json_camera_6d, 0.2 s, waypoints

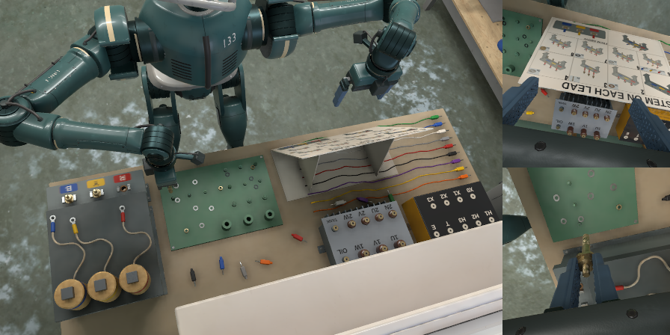R -220 27 1018, -11 38 92, 25 90 -34, 16. L 271 -177 986, -12 38 92, 96 -19 20, 110. Base. Camera 1987, 11 -38 -92
{"right": {"position": [-0.220, 0.027, 1.018], "rotation": [0.962, -0.197, 0.191, 0.254, 0.904, -0.343], "gripper": 0.016}, "left": {"position": [0.271, -0.177, 0.986], "rotation": [-0.251, -0.905, 0.345, 0.961, -0.190, 0.201], "gripper": 0.110}, "base": [0.000, 0.000, 0.000]}

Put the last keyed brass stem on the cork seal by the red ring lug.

{"right": {"position": [-0.275, 0.018, 1.011], "rotation": [0.960, -0.194, 0.200, 0.254, 0.906, -0.340], "gripper": 0.009}, "left": {"position": [0.271, -0.178, 0.986], "rotation": [-0.251, -0.904, 0.345, 0.961, -0.190, 0.200], "gripper": 0.110}, "base": [0.000, 0.000, 0.000]}
